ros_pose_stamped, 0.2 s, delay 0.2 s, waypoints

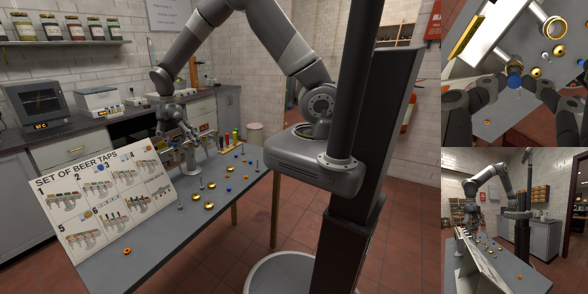R 568 230 1042, 0 0 -100, -73 -68 0, 17, tips 0 -22 176, 30 100 175, 0 19 178, -30 100 175. Base. Camera -190 668 1392, 66 -62 -42, -70 -71 -6
pose: {position: {x: 0.5675, y: 0.2298, z: 1.0417}, orientation: {x: -0.918, y: 0.397, z: -0.001, w: 0.000}}
gripper: {position: 0.0171}
thumb: {thumb_x: 0.0000, thumb_y: -0.0219, thumb_z: 0.1756}
index: {index_x: 0.0303, index_y: 0.0996, index_z: 0.1748}
middle: {middle_x: 0.0000, middle_y: 0.0185, middle_z: 0.1779}
ring: {ring_x: -0.0303, ring_y: 0.0996, ring_z: 0.1748}
base: {forward: 0.0000, left: 0.0000, turn_left: 0.000}

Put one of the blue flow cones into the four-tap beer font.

pose: {position: {x: 0.5655, y: 0.2291, z: 1.0346}, orientation: {x: -0.918, y: 0.397, z: -0.002, w: 0.000}}
gripper: {position: 0.0028}
thumb: {thumb_x: 0.0000, thumb_y: -0.0163, thumb_z: 0.1738}
index: {index_x: 0.0303, index_y: 0.0994, index_z: 0.1749}
middle: {middle_x: 0.0000, middle_y: 0.0098, middle_z: 0.1750}
ring: {ring_x: -0.0303, ring_y: 0.0994, ring_z: 0.1749}
base: {forward: 0.0001, left: 0.0000, turn_left: 0.001}
